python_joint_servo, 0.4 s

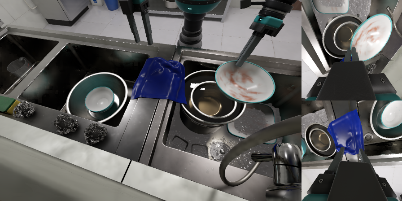R joints 98 46 -79 102 -80 95 -106, 420 -134 423, 8 15 -99, -28 -95 -16, 48. L joints 44 64 -31 131 -108 89 -33, 395 201 361, 43 -20 -88, 90 12 42, 2. Torso joints 129. Camera 820 49 727, -47 -23 -85, -30 95 -9
right.servo_j([1.716, 0.807, -1.386, 1.779, -1.400, 1.664, -1.844])
right.gripper.move(0.048)
left.servo_j([0.770, 1.125, -0.535, 2.282, -1.881, 1.549, -0.573])
left.gripper.move(0.002)
torso.move(0.129)

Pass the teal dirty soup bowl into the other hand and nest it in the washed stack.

right.servo_j([1.693, 0.887, -1.353, 1.935, -1.424, 1.543, -1.537])
right.gripper.move(0.028)
left.servo_j([0.881, 0.981, -0.592, 2.200, -1.796, 1.589, -0.820])
left.gripper.move(0.000)
